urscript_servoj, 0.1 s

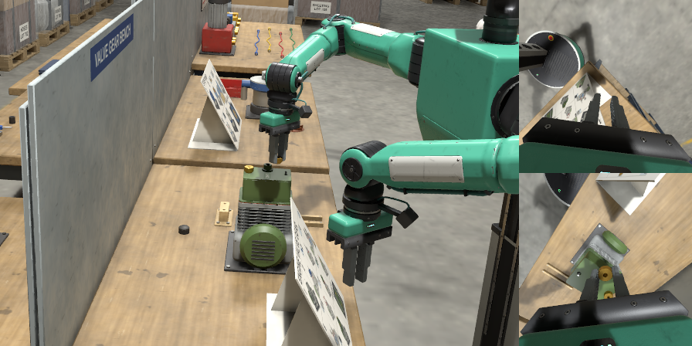R joints 92 77 -103 130 -97 81 -73, 419 -353 310, 0 1 -100, 80 59 1, 24. L joints 109 67 -122 125 -91 74 -11, 452 323 320, -1 0 -100, 92 39 -1, 19. Torso joints 781. Base. Camera 924 1454 933, -23 -91 -34, -97 23 6
servoj([1.5993, 1.3393, -1.7951, 2.2607, -1.6939, 1.4069, -1.2777]) # right
rq_move(199) # right
servoj([1.9101, 1.1655, -2.1226, 2.1858, -1.5943, 1.2995, -0.1885]) # left
rq_move(211) # left
set_torso([0.781])
set_base([0.000, 0.000, 0.0000])

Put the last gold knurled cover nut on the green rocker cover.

servoj([1.6367, 1.4331, -1.7460, 2.2839, -1.6338, 1.4747, -1.7654]) # right
rq_move(255) # right
set_base([0.000, 0.000, -0.0001])
